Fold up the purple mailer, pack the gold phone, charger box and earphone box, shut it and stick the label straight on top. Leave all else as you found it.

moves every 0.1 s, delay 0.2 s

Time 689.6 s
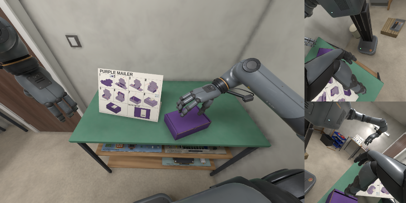C545 R538591325467594491409465475085t517496624i528598625m506597625r483597621e616574264 L412571311461591517418458537085t517504624i528403625m506402624r483402621e375519236 E485545

R499499499 B524502575
L500500499 B523502571
B521502564
B518501555
B515501546
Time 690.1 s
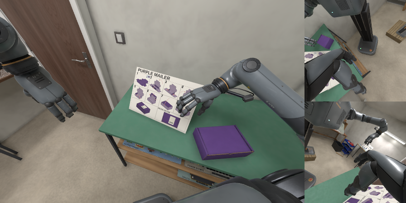C545 R538591325467594491409466475085t517496624i528598625m506597625r483597621e617573264 L412571311461591517417458537085t517504624i528403625m506402624r483402621e376519236 E485545

B512501536
L502499499 B509501526
R502500499 B504501513
L502499500500501500500 B501501501
R502500498 B499501493
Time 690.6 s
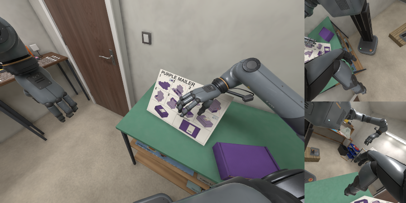C545 R538591325467594491409466475085t517496624i528598625m506597625r483597621e617573264 L412571311462591517417458537085t517504624i528403625m506402624r483402621e376519236 E485545

B499501486
B500501480
B500501473
R500500501 L500500502 B500501466
R501500500 L501500501 B499501460
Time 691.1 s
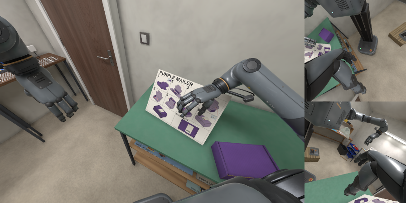C545 R538591325467594491409466475085t517496624i528598625m506597625r483597621e616574264 L412571311462591518418458538085t517504624i528403625m506402624r483402621e375519237 E485545

B499501455
B499501450
R501499499 B499501444
L500500501 B499501439
B500501434
